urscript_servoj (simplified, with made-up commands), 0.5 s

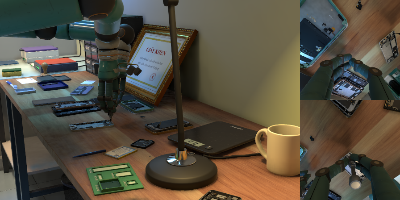R joints 120 57 -96 104 97 -71 -155, 500 -111 63, 1 0 -100, -70 -71 -1, 4, tips 0 -10 145, 12 9 146, -12 13 145. L joints 106 34 -73 59 -78 91 -91, 563 42 38, -28 -12 -95, -70 -65 29, 0, tips 0 6 145, 12 -4 146, -12 -3 146. Torso joints 380. Base. Camera 71 -1256 391, 43 87 -25, 90 -45 -2
right: servoj([2.0963, 0.9881, -1.6762, 1.8098, 1.6947, -1.2437, -2.7017])
right: rq_move(248)
right: set_thumb([0.000, -0.010, 0.145])
right: set_index([0.012, 0.009, 0.146])
right: set_middle([-0.012, 0.013, 0.145])
left: servoj([1.8445, 0.5886, -1.2786, 1.0252, -1.3685, 1.5879, -1.5844])
left: rq_move(255)
left: set_thumb([0.000, 0.006, 0.145])
left: set_index([0.012, -0.004, 0.146])
left: set_middle([-0.012, -0.003, 0.146])
set_torso([0.380])
set_base([0.000, 0.000, 0.0000])

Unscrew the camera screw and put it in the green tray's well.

right: servoj([2.0916, 0.9858, -1.6774, 1.8082, 1.6907, -1.2410, -2.7009])
right: rq_move(255)
right: set_thumb([0.000, 0.004, 0.139])
right: set_index([0.012, 0.004, 0.144])
right: set_middle([-0.012, -0.005, 0.137])
left: set_thumb([0.000, 0.004, 0.144])
left: set_index([0.012, -0.002, 0.145])
left: set_middle([-0.012, -0.002, 0.146])
set_base([0.000, 0.000, -0.0001])
